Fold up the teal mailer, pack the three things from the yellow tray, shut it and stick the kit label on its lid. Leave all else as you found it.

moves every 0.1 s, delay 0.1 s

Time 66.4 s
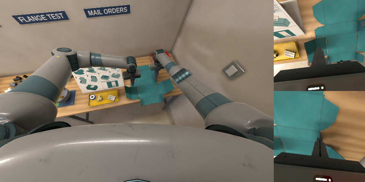C563 R552699388505597476598499520002e568610324 L487680363500600500598500519000e412584335 E501563

L468533531
L478548519
L489559506e517531492
L496560499501500501500
L501546496
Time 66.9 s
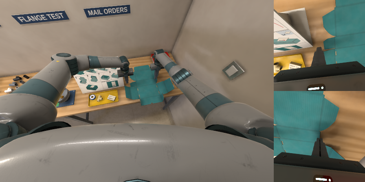C563 R552700388505597476598499520002e569610324 L478698372500600499598500519000e414594331 E501563

L503528495
L503512497
hold
hold
hold
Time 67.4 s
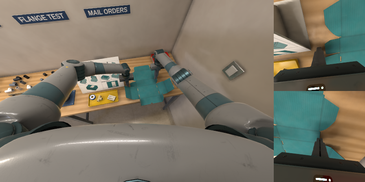C563 R552700388505597476598499520002e568610324 L478709371500600500598500519000e417598330 E501563

L507500500
L515500502
L521501503
L520501503
hold
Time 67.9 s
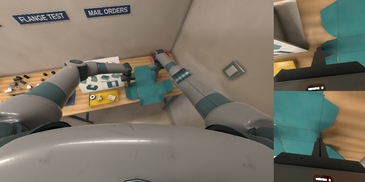C563 R552700388506597477598499519002e568610325 L483709372499600500598501520000e422599331 E501563

L506500500
L504493500
L504486499
L506481500
L507480499
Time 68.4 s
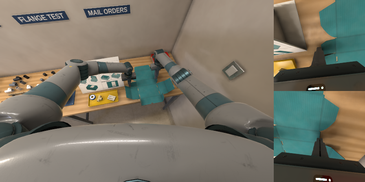C563 R552700388506597477598498520002e568610324 L483705372499600500598501519000e421598331 E501563

L508481500e500489505
L509482500
L510484501
L511486501500501498500
L512490501501501494500
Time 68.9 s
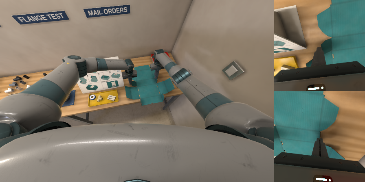C563 R552700388506597477598498520002e568610324 L487698373500600500598500519000e421594333 E501563

L515494502502500489500
L525495504504500482500
L538495506504500477500
L541497506504500476500e490516489
L538500506504500477500
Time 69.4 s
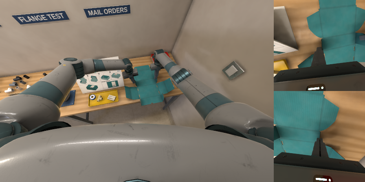C563 R552699388506597476598499520002e568610324 L500696375528596505594472518000e415597330 E501563

L534510505505500480500
L530519505504500483500
L523528503502500491500
L517530502500500499500
L513516501
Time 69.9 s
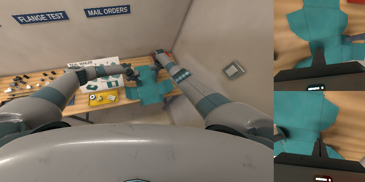C563 R552699388505597477598499520002e569610324 L511705377543590508588456517000e420607325 E501563

L514497501500500502512
L516490501
L514490502499500502527
L501487502494500508500
L484485501489500515512e525477518
